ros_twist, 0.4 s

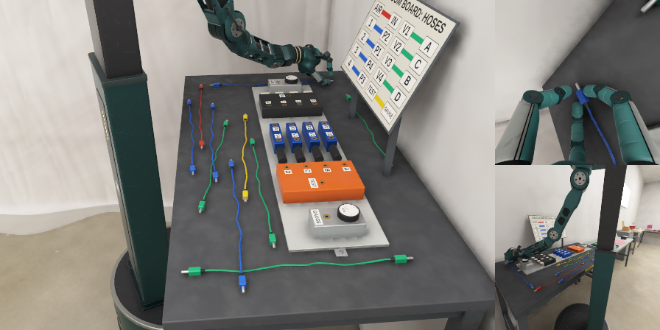R 636 128 21, 72 -3 -69, -69 3 -72, 24, tips 0 -20 152, 18 10 152, -18 10 152. Base. Camera -273 -1175 647, 35 77 -54, 91 -41 0

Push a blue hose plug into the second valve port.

twist: {linear: {x: 0.001, y: 0.000, z: -0.012}, angular: {x: 0.00, y: 0.00, z: 0.00}}
gripper: {position: 0.011}
thumb: {thumb_x: 0.000, thumb_y: 0.014, thumb_z: 0.000}
index: {index_x: -0.004, index_y: -0.003, index_z: 0.000}
middle: {middle_x: 0.003, middle_y: -0.003, middle_z: -0.001}
cmd_vel: {linear: {x: 0.000, y: 0.000}, angular: {z: 0.000}}
